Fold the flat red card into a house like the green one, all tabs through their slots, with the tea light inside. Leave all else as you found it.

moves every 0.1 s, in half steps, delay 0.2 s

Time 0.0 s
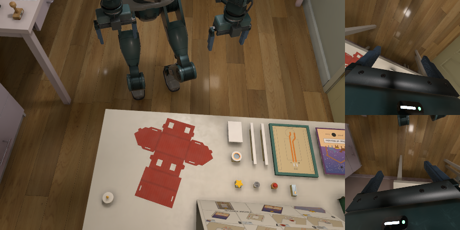C562 R457693433499600500596501527110e384649451 L554690426500600501597500526110e592646489

hold
B503501498
B511502492
B522504485
B534506477
B544508470
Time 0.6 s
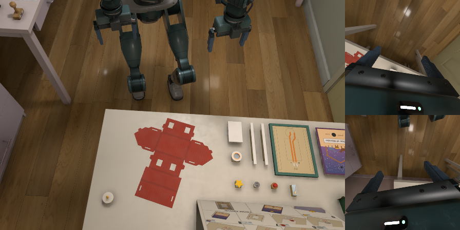C562 R457693431499600500597501525110e384649450 L554690422500600501597500524110e592646486

B552509465
B558509460
B562510457
B565510455
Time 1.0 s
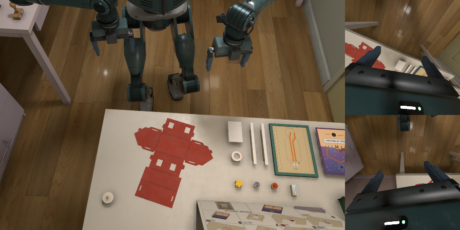C562 R455693415499600500599501516110e385649442 L551690397500600501599500515110e595646460

B566511455
B564510456
B560510458
B555509462
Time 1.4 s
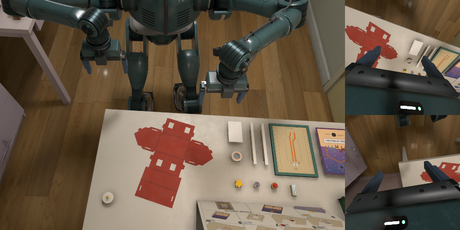C562 R451693393499600500600501503110e385649430 L543690362500600501600500502110e595646420

B548508467
B539506473
B529505480
B518503488
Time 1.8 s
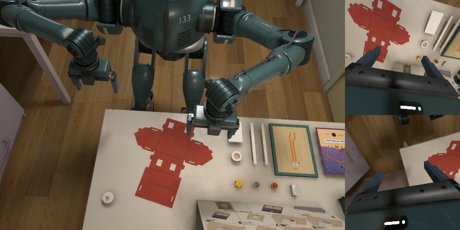C562 R444693376499600501600501492110e383649419 L533690335501600501600500491110e591646385

B507502495
hold
hold
hold
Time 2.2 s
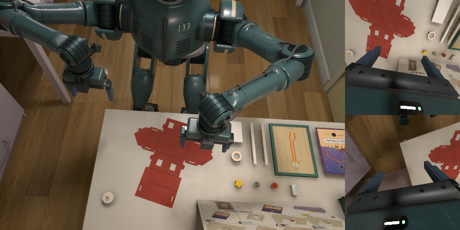C562 R442693371499600501599501488110e382649415 L530690328501600501599499487110e588646372

hold
hold
R501500488501508497460 L498500505499506503492
R504500476503516496460 L498500510496516506500
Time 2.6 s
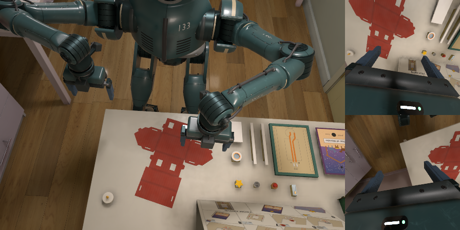C562 R442693372499600501599501489110e382649416 L530690328501600501599500487110e588646373

R508502461504524494460 L496502515493524508500
R510500451505530491466 L496504520494530510500
R510502446506534490500 L493506521493532512500
R511502444506534490500 L494508520493532512500
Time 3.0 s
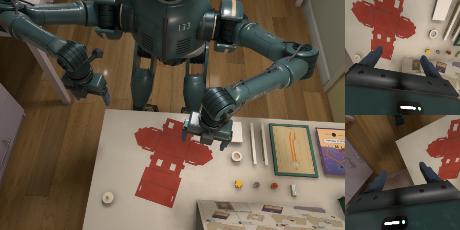C562 R444693365503600503597498475083e384649413 L529690331496600497597504474102e592647374

R511502446505534491500 L496510520492534511500
R510502446505534491500e522494476 L495512518492534511500
R510504446505536491500 L495514518493534512500
R509502445505536491500 L496516515493532512500e526516512
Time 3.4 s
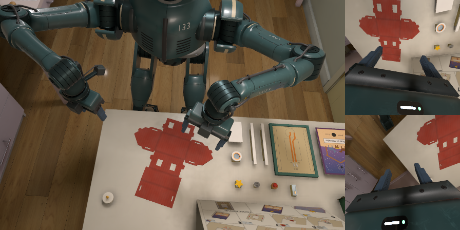C562 R446693354511599505587493451063e388649406 L528692335486599494586509451102e598650376

R511504446506534490500 L495518513493532512500
R510506446505534491500 L495518513493532512500
R510508446505534491500 L496520511493534512500
R510506446505534491500 L498522510494534510500
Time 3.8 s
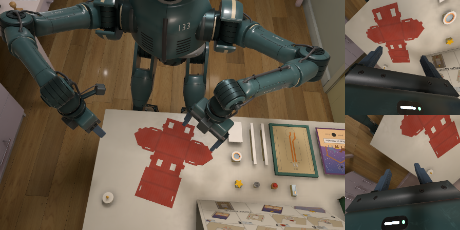C562 R448694342519598506570490429063e393649401 L527696339475597494570514430102e604654378

R510508446505534491500 L499522507494532510500
R510510446505534491500 L499522507493532512500
R510512446506534490500 L499522507493532512500
R510512446506534490500 L498524505493534512500
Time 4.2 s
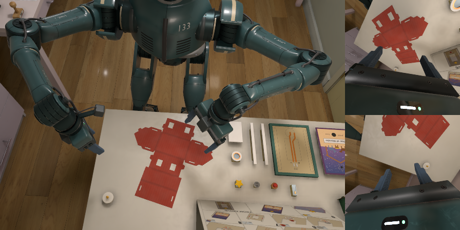C562 R450696330527596504549490413063e398651395 L526701341466594496550515414102e608660380

R510516446505534491500 L498524505492534511500
R511518448505534491500 L500524504492534511500e512518507
R509520449505534491500 L499522503493532512500
R508522452505534491500 L499524503493532512500
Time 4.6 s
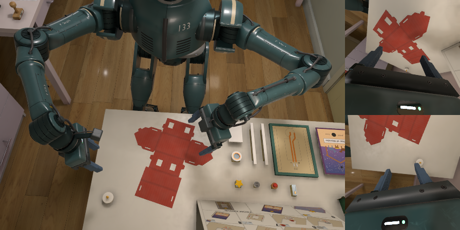C562 R452699319534594500525491403063e404654389 L526706342457590501525513404102e612666381

R509528454505536491500 L499524503493534512500
R508534456505536491500 L501524502492534511500
R506538462505534491500 L500524500492532511500
R505542469505534491500 L500524500493532512500
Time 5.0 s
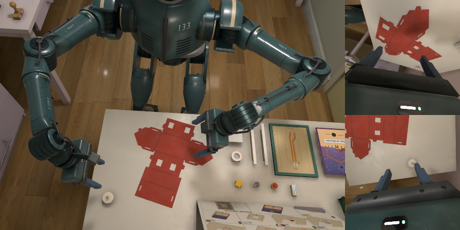C562 R454705308539592494498494400063e410658384 L526711343449586508499509400102e614671382

R503546479505532491500e497514499 L498524501493534512500
R501544488504526494500e492512502 L500524500494530510500
R500530496503516496500 L501520502496518506500
R499518498 L500514500
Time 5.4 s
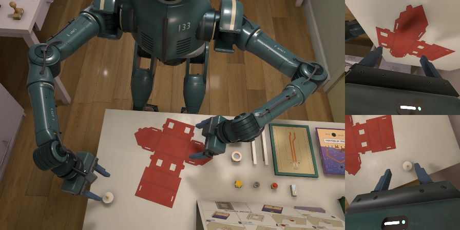C562 R455714302543590487474499404063e411663382 L525716343445582516475502403102e614676382

L500508500500502500500
L500504500e502494499
hold
hold
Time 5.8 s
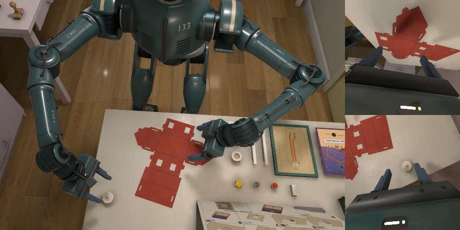C562 R455718302543589486469500405063e411665382 L525719343444581519469500405102e613678381

hold
hold
R504510494
R506522488
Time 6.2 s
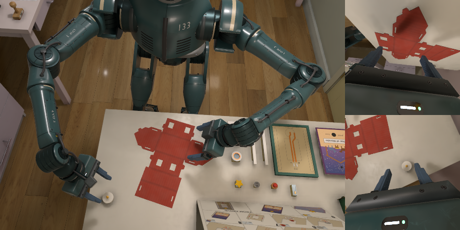C562 R455718302543589486469500405063e410664382 L525719343444581518469500405102e613677381

R506540486
R504548485
R504548489
R502540495
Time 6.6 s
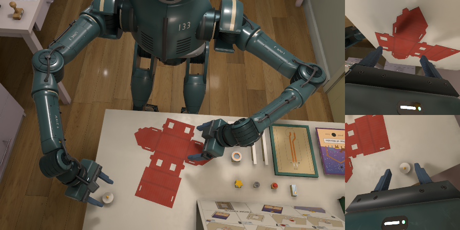C562 R456724300543589486469500405063e413667380 L526719343444581518469500405102e613677381

R502528499
R500516500
hold
hold
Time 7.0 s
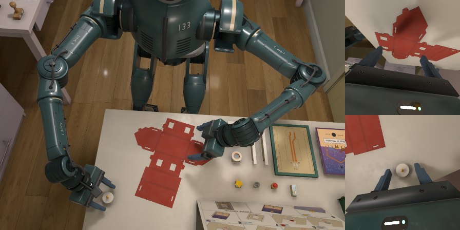C562 R457731299543589486469500405063e415672379 L525719343444581518469500405102e613677381

R500500500498500501470
hold
hold
hold
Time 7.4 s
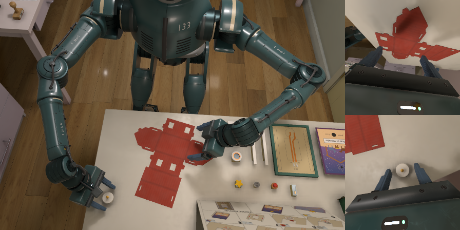C562 R457732299543589486470499405056e415673379 L525719343444581518469500405102e613677381

hold
hold
R500498500
R500488500
R504478505
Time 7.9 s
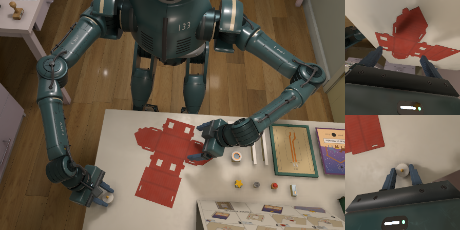C562 R457732299543589486470499405035e415672379 L525719343444581518469500405102e613677381

R520462519
R539454535 L501502497
R555458549 L504508489
R566472559502498499500 L505512482
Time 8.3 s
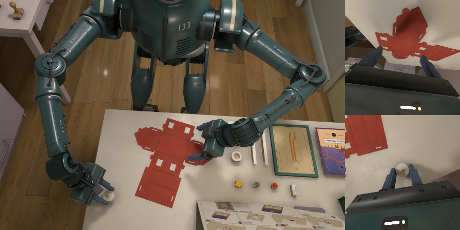C562 R459727300543589486470499405035e413669380 L525719343444581519469500405102e613677381

R571482564 L504510485
R573486564 L500506491
R572492565e501466511
R574496566
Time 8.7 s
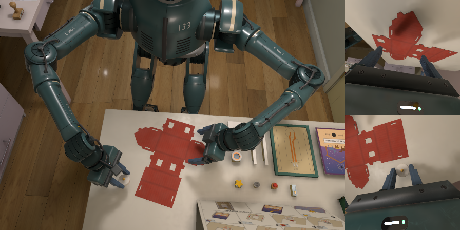C562 R472720312543589486470500405035e409661384 L526720340444581519469500405102e612678380

R574498566
R573498564
R573502564
R573504564
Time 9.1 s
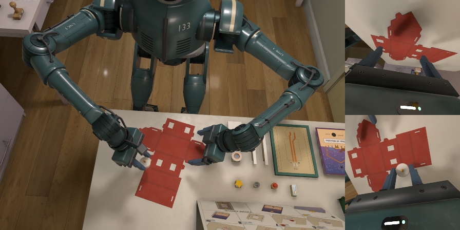C562 R488719327543589486470500405035e410654385 L526721340444581519469500405102e612679380

R567510561
R558514552e538474495
R538516533
R516514515
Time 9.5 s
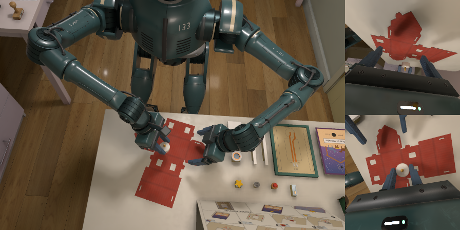C562 R503720340543589486470500405035e416649384 L526721340444581518469500405102e612679380

R504510503
R500504500
hold
hold
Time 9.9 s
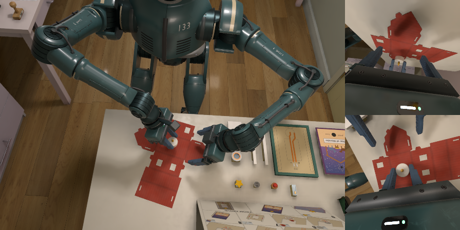C562 R508723345543589486470500405035e421647384 L526721340444581518469500405102e612679380

R500510500 L501514502
R501522502 L503528505
R502534504 L503544505
R502538504 L502552504498500501500e504510505
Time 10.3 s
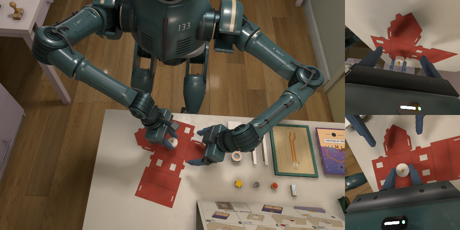C562 R508725345543589486470500405035e421647383 L526723340444581519469500405102e612679380

R501530502 L502548504e501512502
R500518500 L501534502e501512502
R500508500 L500522500
L500514500
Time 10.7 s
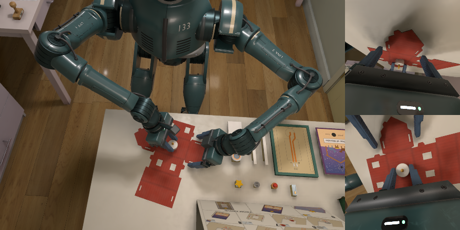C562 R508731346543589487470500405035e422650382 L527733341444581518469500405102e613682381

hold
hold
L500514500497500499486
hold
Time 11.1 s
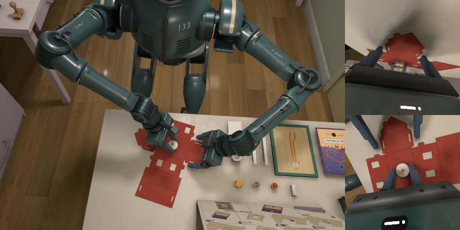C562 R508731346544589486470500405035e422650382 L527733341444580519469501405102e613683381

hold
L498514496497500499500
L498510496
L498504496
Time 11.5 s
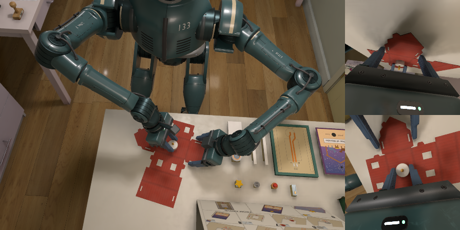C562 R508731346544589486470500405035e422650382 L527733341444580519469501405091e613683381

R500506500 L498494496
L495484498
L494476501
L492478502
R500506500500500500540 L494486501498500501510
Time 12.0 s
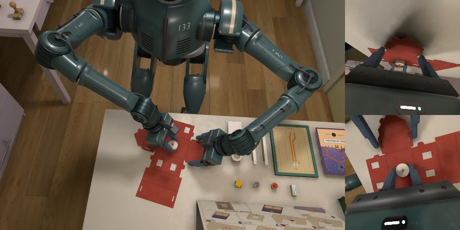C562 R508731346544589486470500405035e422650382 L526732341444581519469501405091e613683381

R500506500500500500540 L497494499498500501509
R500504500500500500540
R500500500501500502540 L500502500500500500500
R500500500500500500539
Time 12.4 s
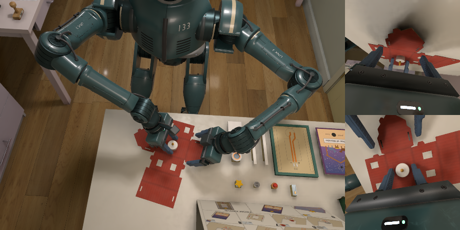C562 R508732346544589486470500405052e422650382 L525729341444581518469500405100e612682381

hold
hold
hold
hold
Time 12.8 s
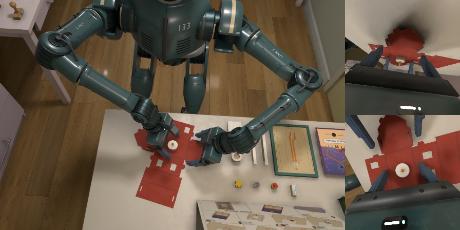C562 R508732346544589486470499405088e422650382 L525729341444581518469500405100e612682381

hold
L505506497
L512518497
L513522496
R498498501 L512518497
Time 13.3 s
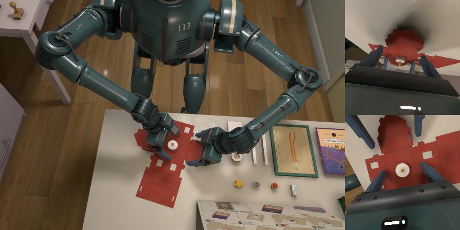C562 R508732346544589486470499405095e422650382 L526730341444581518469500405100e612682381

R489490505499498498500 L507508497500500500488
R477476511495496494500
R461470516489496490500 L500500500
R450472524487494486500
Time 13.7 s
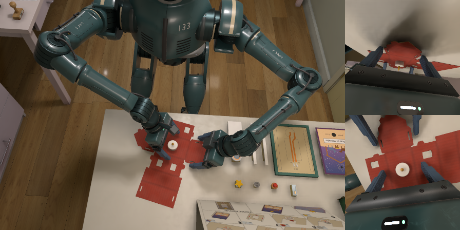C562 R507731346544589486471499404095e421650382 L528733341444581518469500405098e613683382

R443480530487494486500
R439488530487494486500e421500552
R440492531487494486500 L498500501
R440498531487494486500 L494502501
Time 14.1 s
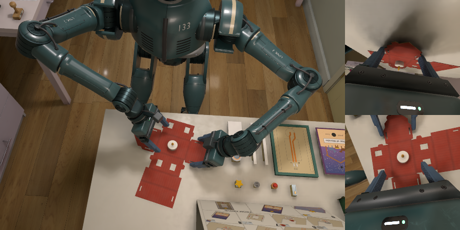C562 R497726351553583480474493404095e406648390 L528733341444581518469500405091e613683382

R442508532487494486500 L479500503500496500500
R447520528487494486500e424564559 L457500507500492500500
R459528522490494489500e442566546 L444500509500490500500
R477530511e469546524 L446500508500490500500
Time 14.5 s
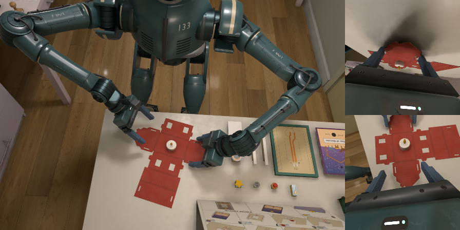C562 R484725358562574474477486404095e389652403 L526733341444581518470500405091e613683381

R491524504e486528509 L463500507500492500500
R498514501500500500500e495520503 L484500503e492494497
R500506500e497510499 L496500500e499492498
Re499504498
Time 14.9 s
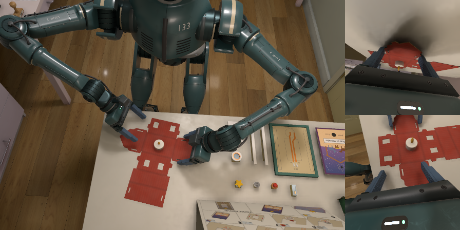C562 R478731361566570473479483404095e381663410 L516733343443581514476500403091e609683377

hold
hold
L500500500
L500498500504500500500
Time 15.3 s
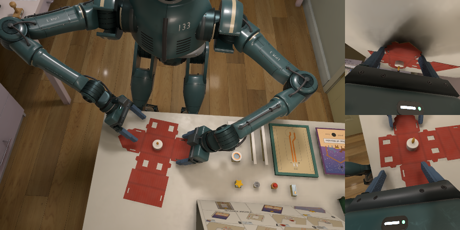C562 R478731361567569473479483404095e380665410 L515733343443581514477500403091e608682377

R502504499 L500496500510500497500
R504502498 L499492498516500497500
R507500497 L499490498524500495500
R515498495 L499490498522500496500
